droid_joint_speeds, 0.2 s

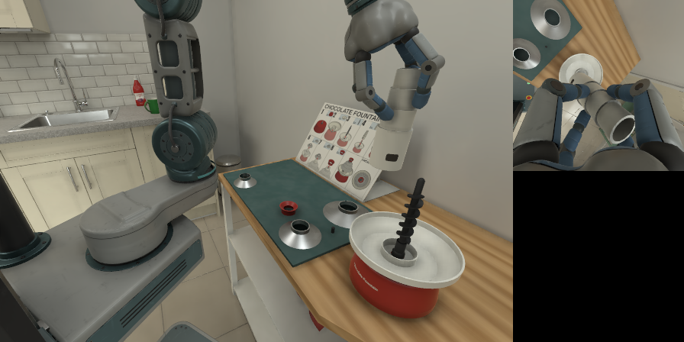R joints 8 58 -6 93 12 67 44, 352 -409 390, 10 -43 -90, -56 -77 31, 46, tips 0 -32 156, 32 0 157, 0 33 156, -33 0 157. Torso joints 578. Base. Camera -130 -404 468, 78 45 -44, 49 -87 -3

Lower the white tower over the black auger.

[0.44, -0.16, 0.36, -0.61, -0.18, 0.24, -0.08, 0.81, 0.000, 0.000, 0.000, 0.000, 0.000, 0.000, 0.000, 0.000, 0.000, 0.000, 0.000, 0.000, 0.000, 0.000, 0.000, 0.00]
